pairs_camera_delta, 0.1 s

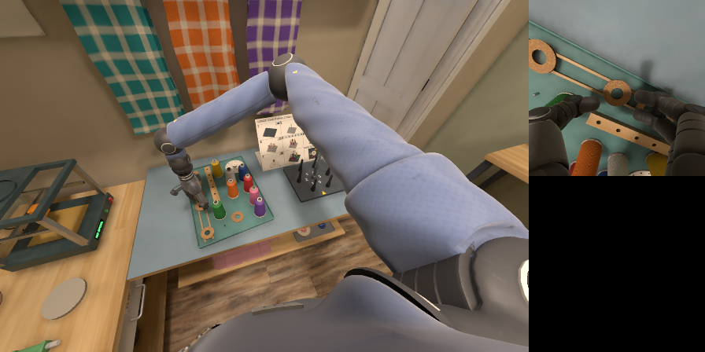R -317 122 853, 0 68 73, -73 -50 47, 51, tips 0 -37 161, 15 35 162, -15 36 162. Base. Camera 763, 0 -68 -73

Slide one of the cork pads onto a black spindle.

position x=+0 y=+19 z=+21 grip=+1 thumb thumb_x=+0 thumb_y=+0 thumb_z=+0 index index_x=+0 index_y=+0 index_z=+0 middle middle_x=+0 middle_y=+0 middle_z=+0 | base forward=+0 left=+0 turn_left=+0.0
